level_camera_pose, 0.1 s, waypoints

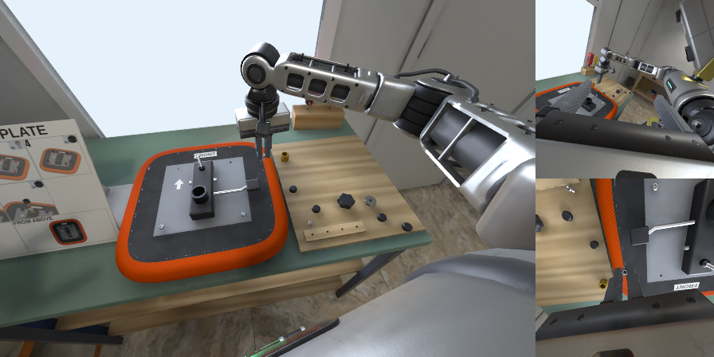R -11 363 390, 0 100 -1, -97 0 -26, 9. L -346 97 42, 83 7 55, 55 -17 -82, 110. Base. Head -21 50. Camera 513, 0 77 64, 100 0 0
R497591347500600499403500474009 L413524261583507555555483418110 B500500500 E500500

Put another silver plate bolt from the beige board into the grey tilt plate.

R478595357500600500403500475000 E501500
